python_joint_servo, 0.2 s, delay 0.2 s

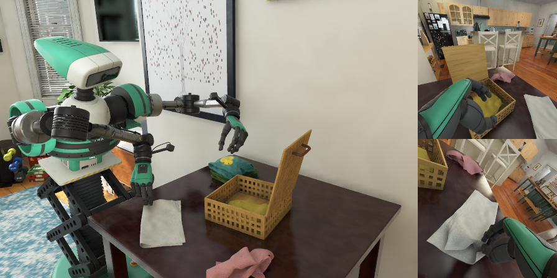R joints 119 0 -113 113 78 -99 155, 398 27 773, 3 -2 -100, 72 -70 3, 0, tips 16 42 122, 23 58 125, 6 55 124, -10 43 56, -22 42 51. L joints 57 79 -33 104 112 -50 13, 565 269 941, 0 -63 -78, -97 18 -14, 40, tips 15 -19 124, 24 -74 125, 6 -74 125, -10 -40 66, -21 -39 60. Torso joints 139. Camera 1264 -603 1352, -63 71 -32, 75 66 -3
right.servo_j([2.085, 0.008, -1.974, 1.970, 1.354, -1.726, 2.710])
right.gripper.move(0.000)
right.move_thumb(0.016, 0.042, 0.122)
right.move_index(0.023, 0.058, 0.125)
right.move_middle(0.006, 0.055, 0.124)
right.move_ring(-0.010, 0.043, 0.056)
right.move_little(-0.022, 0.042, 0.051)
left.servo_j([0.996, 1.372, -0.572, 1.813, 1.961, -0.874, 0.220])
left.gripper.move(0.040)
left.move_thumb(0.015, -0.019, 0.124)
left.move_index(0.024, -0.074, 0.125)
left.move_middle(0.006, -0.074, 0.125)
left.move_ring(-0.010, -0.040, 0.066)
left.move_little(-0.021, -0.039, 0.060)
torso.move(0.139)

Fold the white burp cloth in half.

right.servo_j([2.078, 0.004, -1.979, 1.970, 1.350, -1.724, 2.718])
right.move_thumb(0.016, 0.045, 0.121)
right.move_index(0.023, 0.056, 0.124)
right.move_middle(0.006, 0.056, 0.123)
right.move_ring(-0.010, 0.042, 0.058)
right.move_little(-0.021, 0.041, 0.053)
left.move_index(0.024, -0.075, 0.125)
